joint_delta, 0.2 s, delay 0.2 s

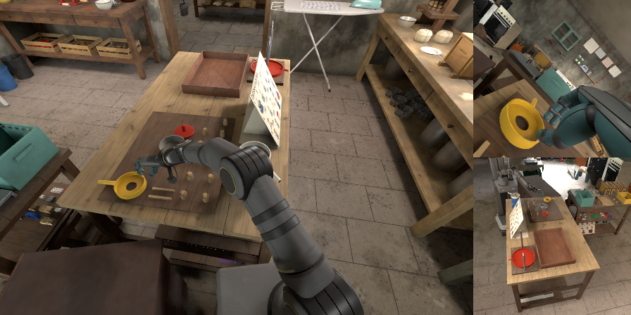R joints -25 58 9 70 82 35 -114, 522 432 111, 9 40 -91, 22 88 41, 16, tips 13 25 105, 17 53 106, 4 54 105. Torso joints 571. Base. Head -6 49. Camera 18 152 741, 66 -7 -75, -10 -99 0

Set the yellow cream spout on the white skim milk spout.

R474652497319459538519499t500499499i500500500m500500500 B500500500
